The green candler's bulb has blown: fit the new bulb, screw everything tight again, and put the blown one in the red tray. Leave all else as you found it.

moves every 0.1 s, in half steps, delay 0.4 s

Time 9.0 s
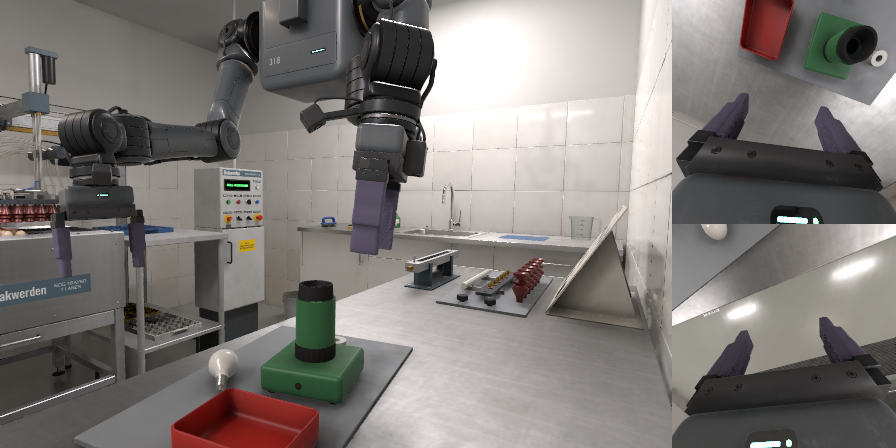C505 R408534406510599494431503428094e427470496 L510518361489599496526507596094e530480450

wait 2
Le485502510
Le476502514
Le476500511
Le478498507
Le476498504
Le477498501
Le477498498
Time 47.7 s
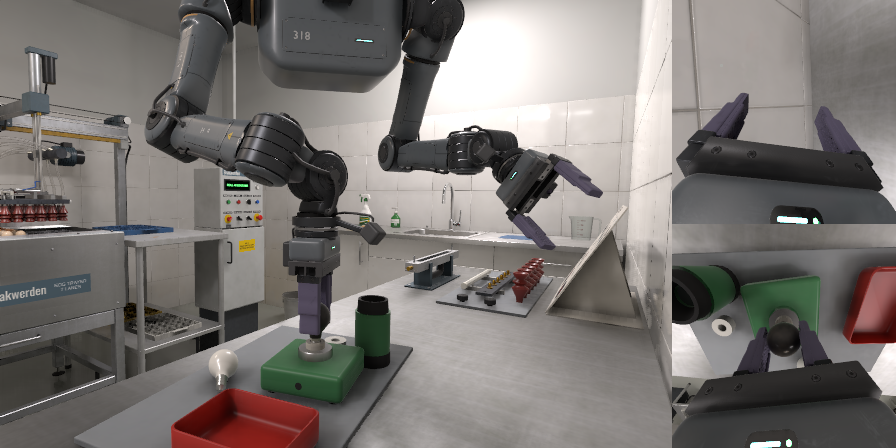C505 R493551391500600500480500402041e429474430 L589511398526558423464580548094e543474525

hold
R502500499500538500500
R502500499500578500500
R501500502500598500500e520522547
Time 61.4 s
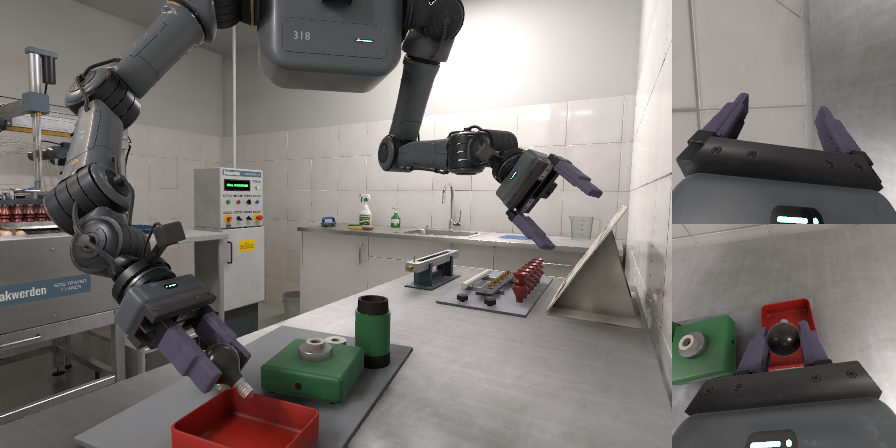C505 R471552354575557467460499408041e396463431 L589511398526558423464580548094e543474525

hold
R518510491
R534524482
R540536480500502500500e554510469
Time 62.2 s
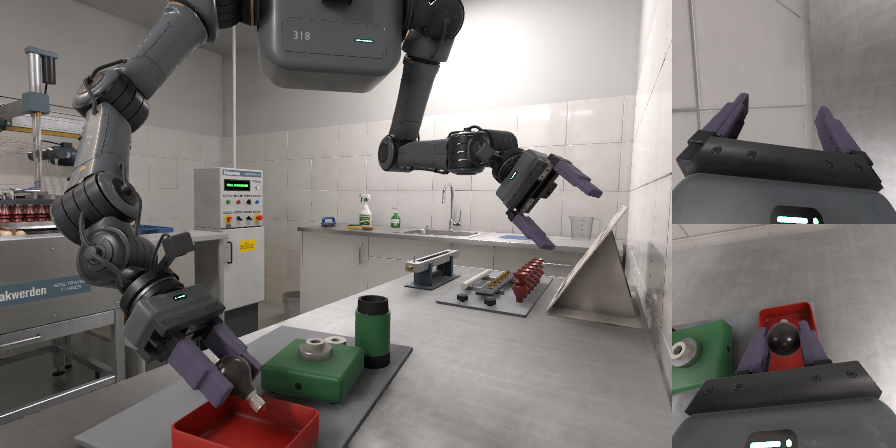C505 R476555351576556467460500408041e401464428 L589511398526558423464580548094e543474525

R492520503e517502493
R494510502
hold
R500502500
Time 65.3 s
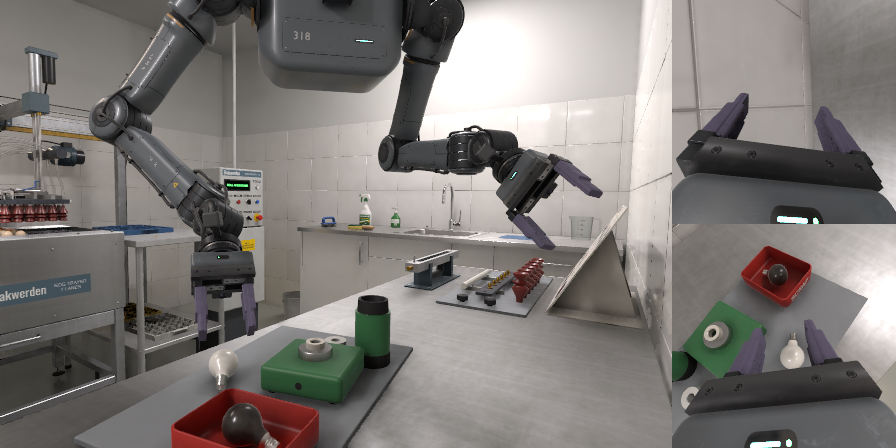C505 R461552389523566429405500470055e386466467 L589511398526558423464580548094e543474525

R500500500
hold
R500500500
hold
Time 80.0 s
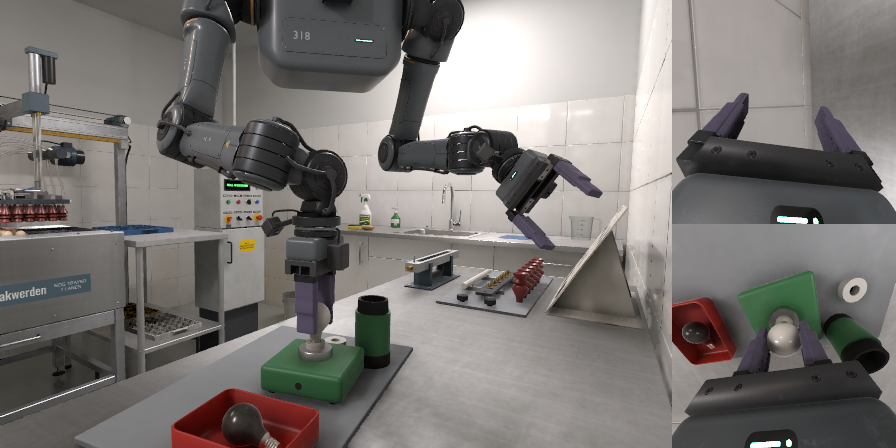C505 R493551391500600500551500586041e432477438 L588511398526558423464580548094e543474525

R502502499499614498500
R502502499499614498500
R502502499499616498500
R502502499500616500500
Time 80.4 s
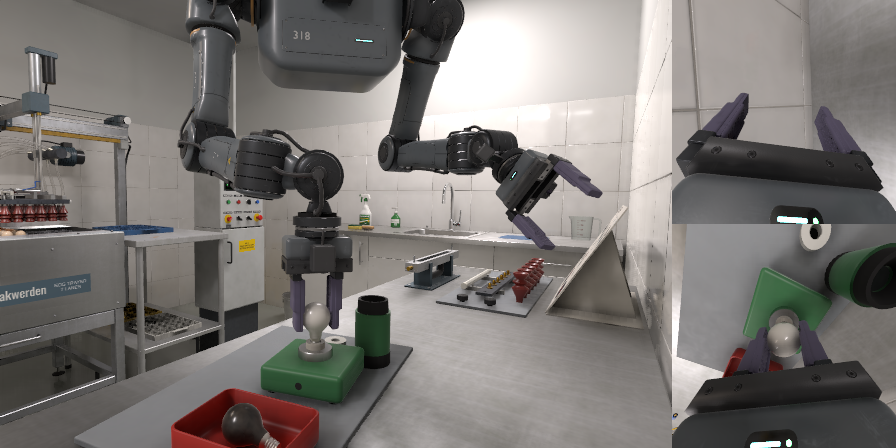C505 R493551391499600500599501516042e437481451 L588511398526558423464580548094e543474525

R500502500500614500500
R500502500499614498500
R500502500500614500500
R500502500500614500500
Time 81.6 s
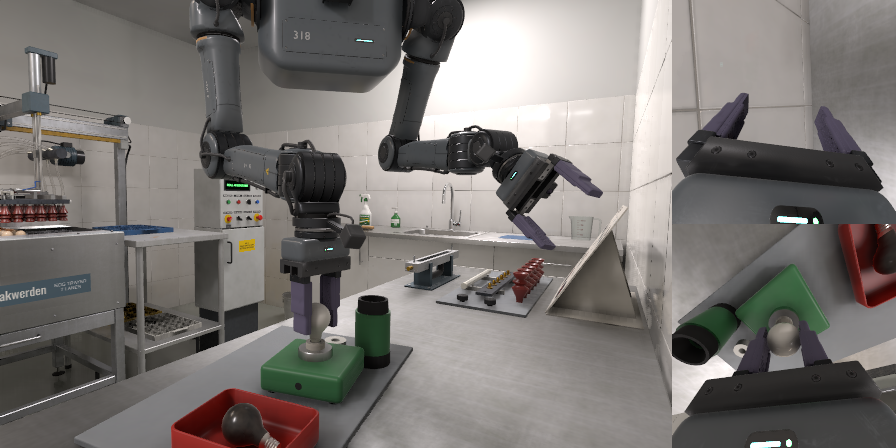C505 R493551391500600500423500437041e442482464 L589511398526558423464580548094e543474525

hold
hold
R500500500
hold
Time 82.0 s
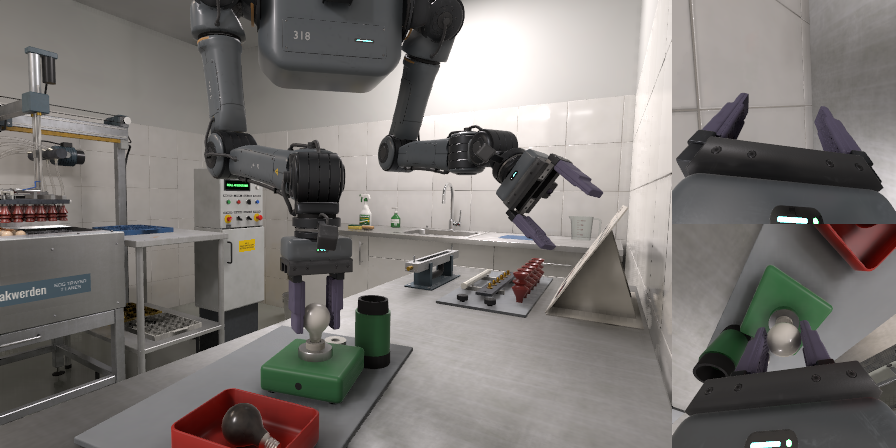C505 R493551391500600500407500463052e444482464 L589511398526558423464580548094e543474525

hold
R500500500500462500500e504500499
R500500500500424500500
R502500499500404500500
R497500499500396500500
R500500500500394500500
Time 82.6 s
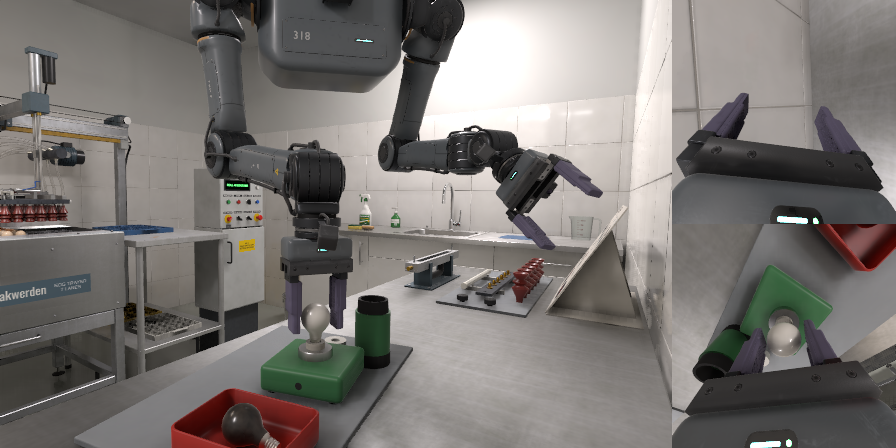C505 R493551391500600500407500462054e444482464 L589511398526558423464580548094e543474525

R501500502500392500500
R500500500500392500500
R500500500502392499500
R500500500502392499500
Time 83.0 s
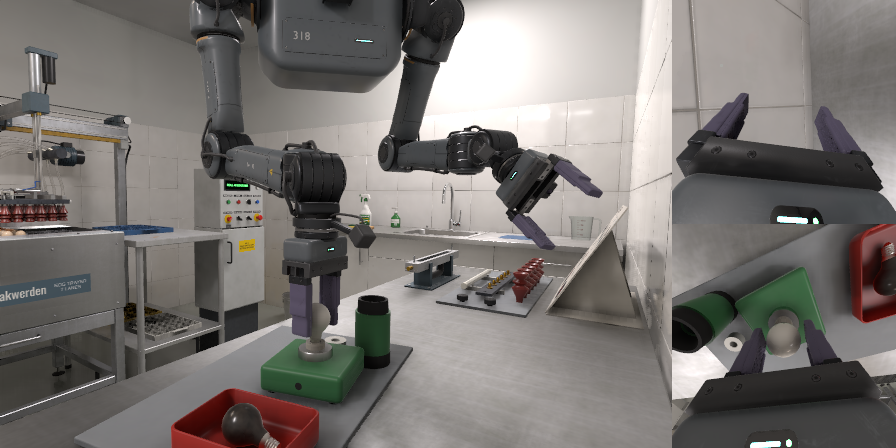C505 R493551391500600500452500412054e442482464 L588511398526558423464580548094e543474525

R500500500500392500500
R500500500500392500500
R500500500500392500500
R500500500500392500500
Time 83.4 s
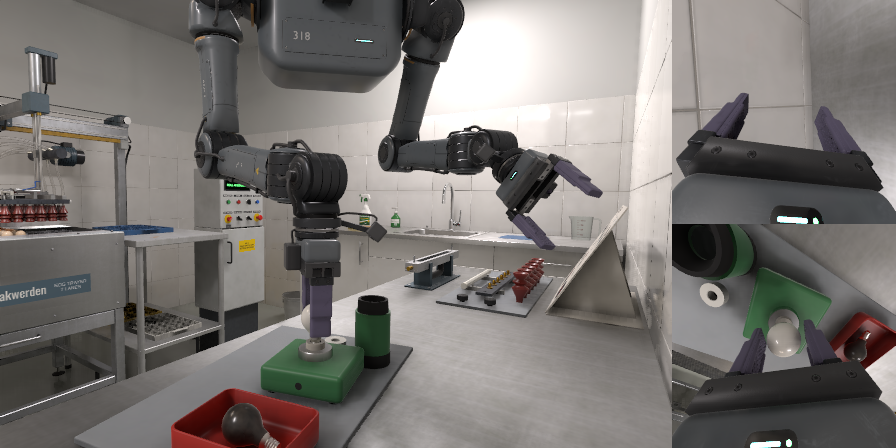C505 R493551391500600500533500406054e440482463 L589511398526558423464580548094e543474525

R500500500500392500500e498496472
R500500500502392499500
R499500498502392499500
R500500500500394500500
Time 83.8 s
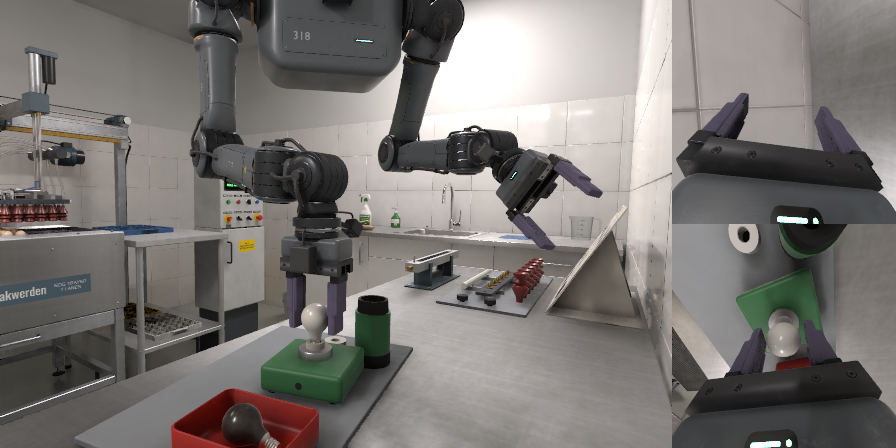C505 R493551391500600500592500462054e438482461 L589511398526558423464580548094e543474525

R500500500500394500500
R502500499500392500500e490488446
R502500499501392502500
R499500498501392502500
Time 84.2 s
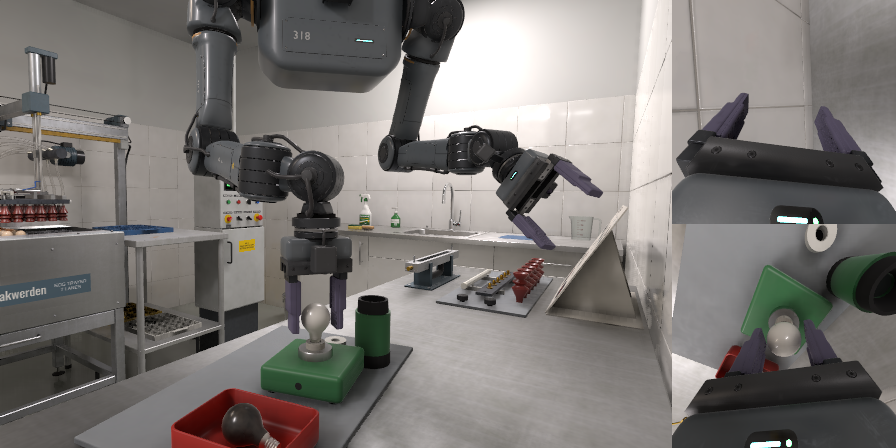C505 R493551391500600500590500543054e437482454 L589511398526558423464580548094e543474525

R501500502500392500500
R498500501500392500500
R498500501503394501500
R500500500502394499500
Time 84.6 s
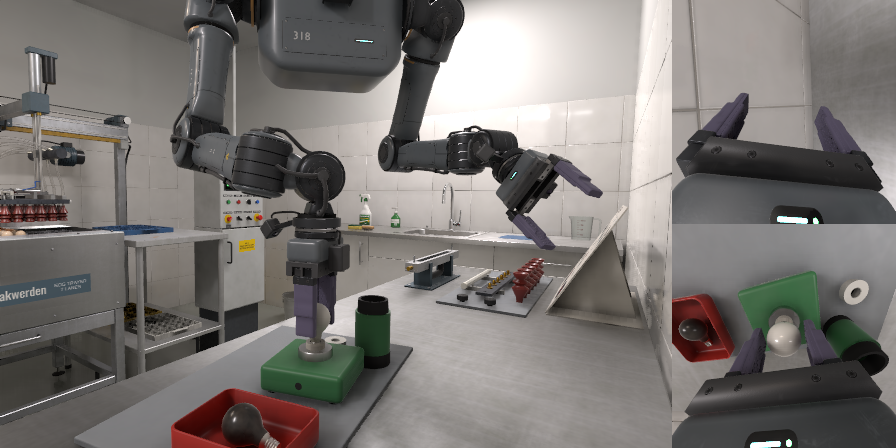C505 R493551391500600500528500596054e434479443 L589511398526558423464580548094e543474525

R502500499500392500500
R500500500500392500500
R502500499502392499494
R500500500500392500500
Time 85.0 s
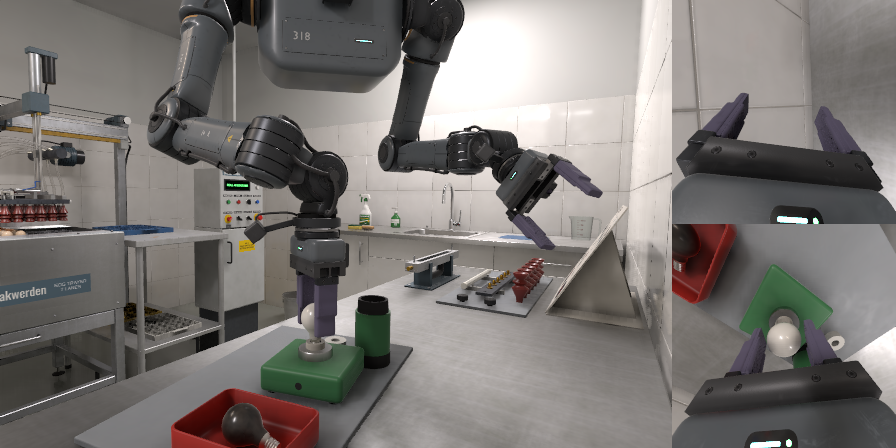C505 R493551391500600500448500585054e429474431 L588511398526558423464580548094e543474525

R500500500500396500500
R500500500500414500500
R500500500500438500500
R500500500500468500494
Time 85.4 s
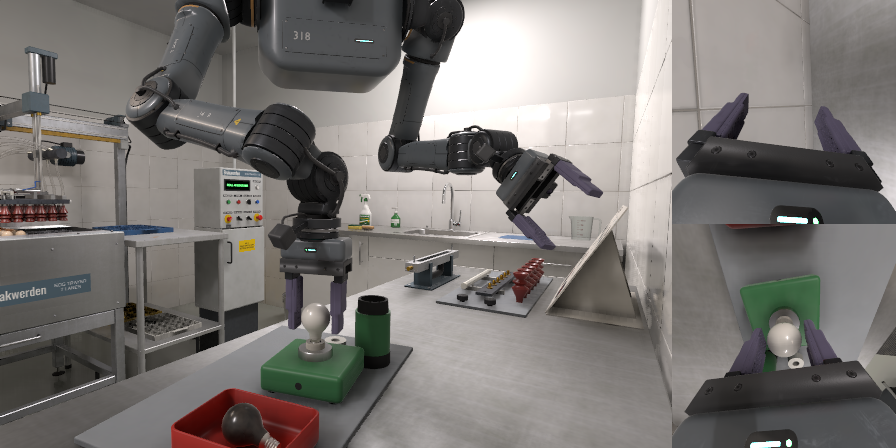C505 R493551391500600500402500519054e426468421 L589511398526558423464580548094e543474525

hold
R500500500500500500494
hold
R500500500500500500494
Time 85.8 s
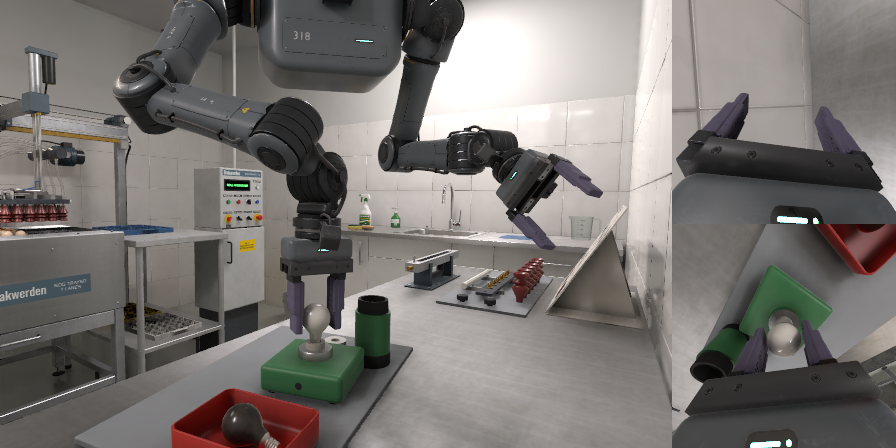C505 R493551391500600500411500455048e425463415 L589511398526558423464580548094e543474525

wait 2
R500500500500540500500
R500500500500580500500
R500500500500598500500
R500500500502606499500
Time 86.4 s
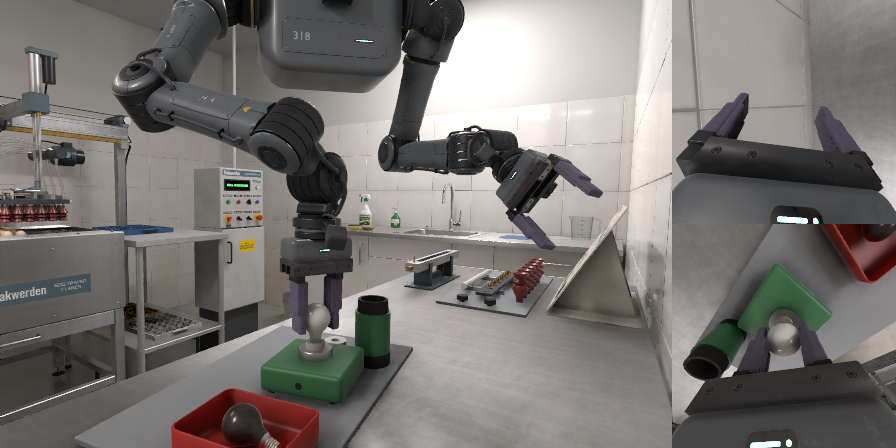C505 R493551391500600500413500451041e425463414 L589511398526558423464580548094e543474525

R500500500500610500500
R502500499500612500500e513528544
R502500499499612498500
R502500499500612500500
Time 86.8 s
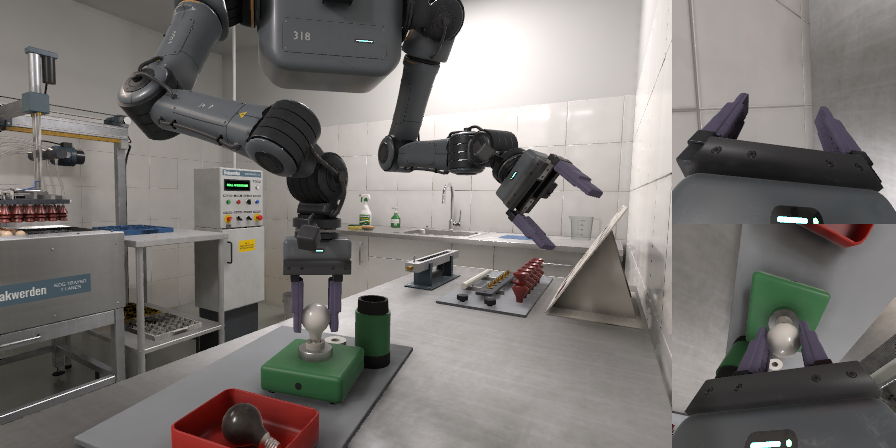C505 R493551391500600500400500499041e426466419 L589511398526558423464580548094e543474525

R502500499500612500500
R502500499499612498500
R502500499500612500500
R502500499500612500500
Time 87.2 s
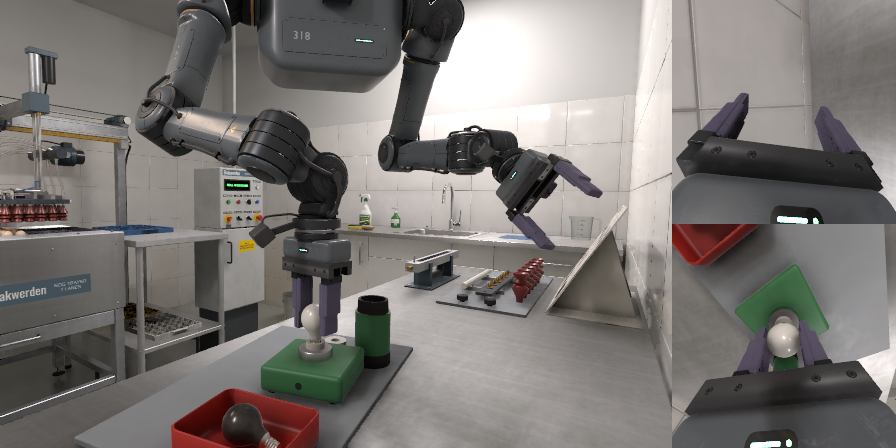C505 R493552391500600500434500575042e428472428 L589511398526558423464580548094e543474525

R502500499500612500500
R502500499500612500500
R502500499500612500500
R502500499500610500500
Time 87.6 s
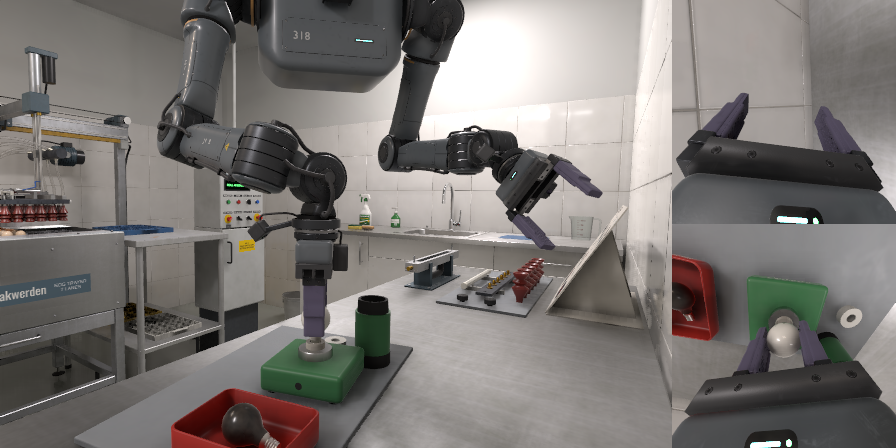C505 R493552391500600500514500599042e432477439 L588511398526558423464580548094e543474525

R502500499499610498500
R502500499499612498500
R502500499499610498500
R502500499499610498500
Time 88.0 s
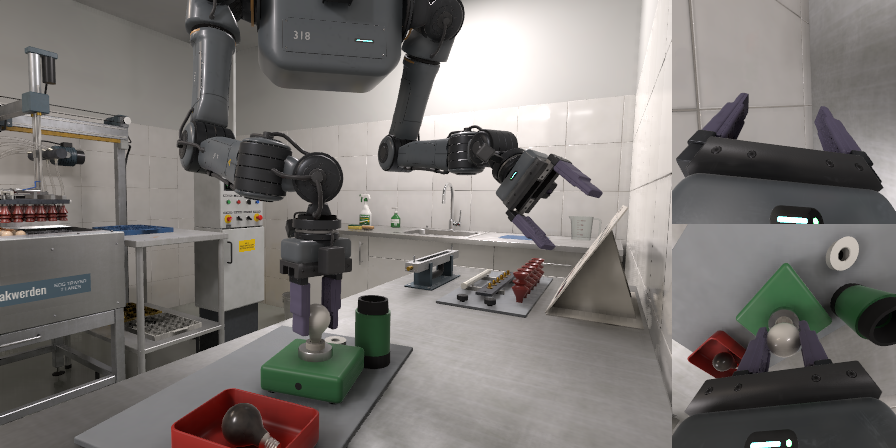C505 R493552391499600500585500553042e436481451 L589511398526558423464580548094e543474525

R502500499500610500500
R502500499500610500500
R500500500499612498500
R500500500500612500500
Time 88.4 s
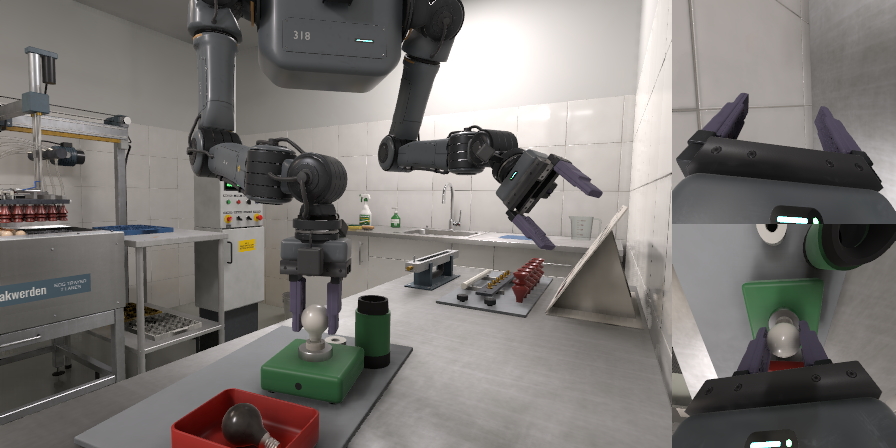C505 R493552391500600500596500471041e438482459 L589511398526558423464580548094e543474525

R500500500498612501500
R500500500498610501500
R500500500500610500500
R500500500500610500500e514500500
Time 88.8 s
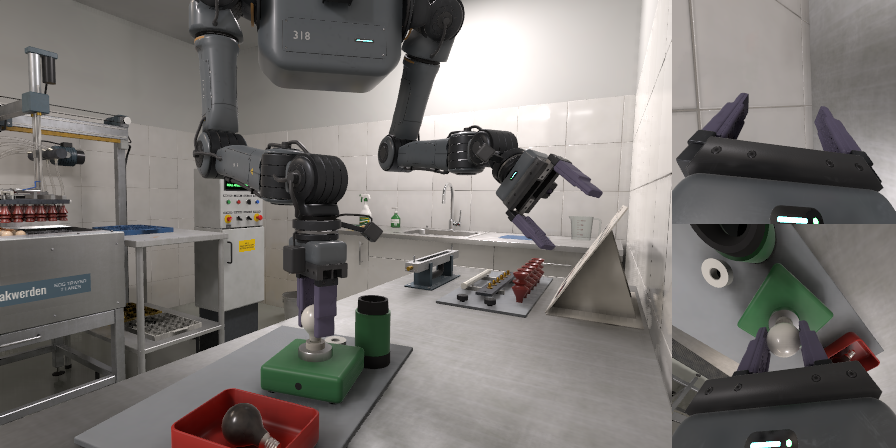C505 R493552391500600500540500408042e440482463 L589511398526558423464580548094e543474525

R500500500500610500500
R500500500500606500500
R500500500500586500500e533494495
R500500500500564500500e540494495
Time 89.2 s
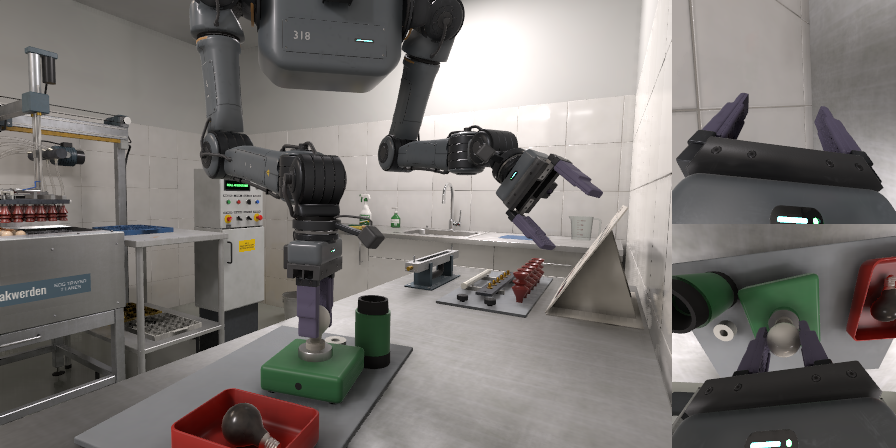C505 R493552391500600500456500410041e443482464 L589511398526558423464580548094e543474525

R500500500500538500500
hold
hold
hold
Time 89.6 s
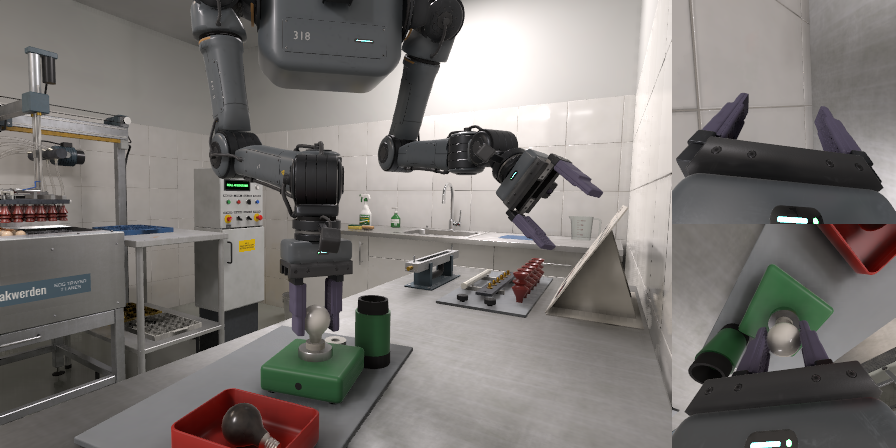C505 R493552391500600500406500465042e448482464 L589511398526558423464580548094e543474525

R500500500500502500520
hold
hold
hold
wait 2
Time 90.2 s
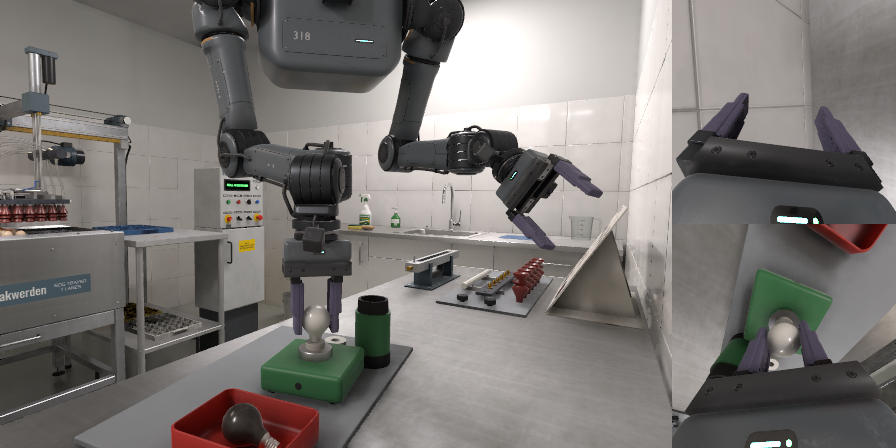C505 R493552391500600500402500481042e451481463 L589511398526558423464580548094e543474525

hold
hold
hold
hold
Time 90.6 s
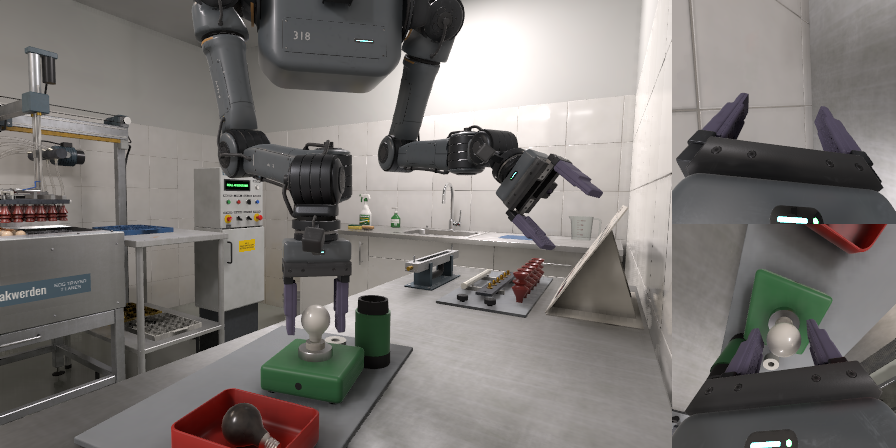C505 R493552391500600500402500482061e451481463 L589511398526558423464580548094e543474525

R500476500500478500505e484500487
R502452499500454500513e459504475
R507436503500434500500e440504468
R517434515501418502518e439502471
R539452534501408502500e464500486
R561476551500406500504
R574492561502408499500
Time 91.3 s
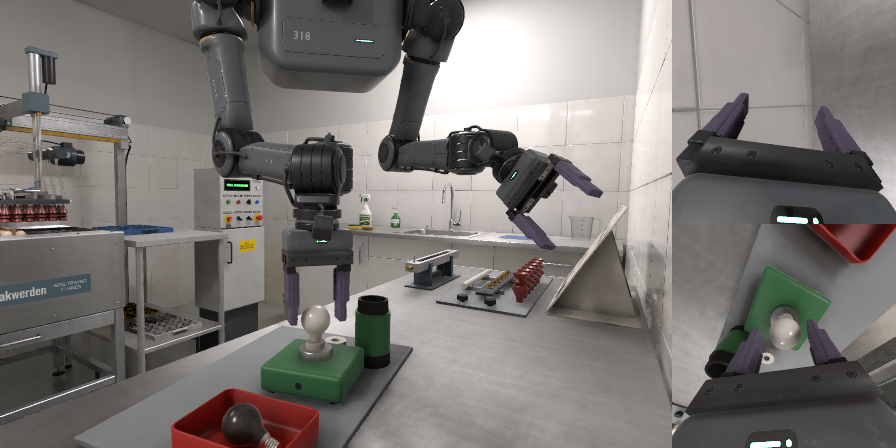C505 R493547391500600500406500465061e447482461 L589511398526558423464580548094e543474525

R573498559502414499500
R560500546502432499500
R542500534502452499500
R523500520500472500500
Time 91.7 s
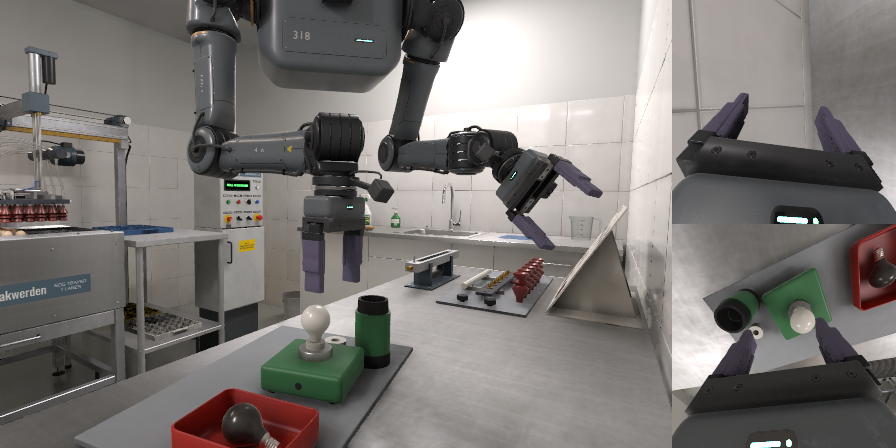C505 R501536398499600499449499414083e439482457 L589511398526558423464580548094e543474525

R508500509500488500503
hold
R502500499
hold
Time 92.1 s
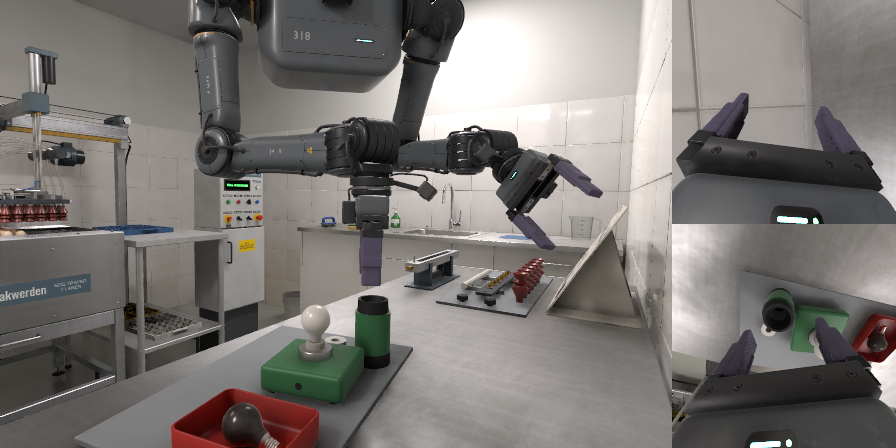C505 R515536409500600500500500400083e442482459 L589511398526558423464580548094e543474525

R500500500
hold
hold
R500518500500480500500
